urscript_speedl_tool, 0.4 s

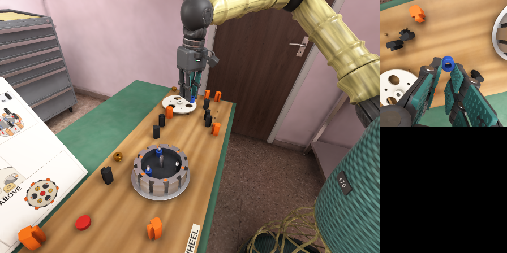R 24 282 563, 1 100 0, -76 1 -65, 16. Camera 463, 6 60 80, 99 -10 0

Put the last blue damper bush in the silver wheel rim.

speedl(in_tool([0.166, 0.210, 0.017, 0.01, -0.01, -0.66]), a=5)
rq_move(255)
